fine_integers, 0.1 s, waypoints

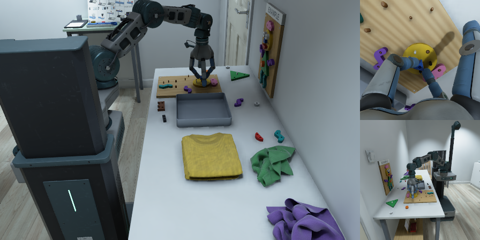R 518 -445 61, 0 0 -100, -1 -100 0, 17, tips 0 -16 158, 110 0 149, 0 20 158, -110 0 149. Base. Camera -801 -298 644, 84 -2 -54, -4 -100 -3
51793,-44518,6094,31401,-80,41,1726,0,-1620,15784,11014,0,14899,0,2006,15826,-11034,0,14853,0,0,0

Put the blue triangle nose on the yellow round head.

51810,-44425,5582,31400,94,42,310,0,-1162,15572,11069,0,14826,0,1233,15478,-11041,0,14849,31,0,0
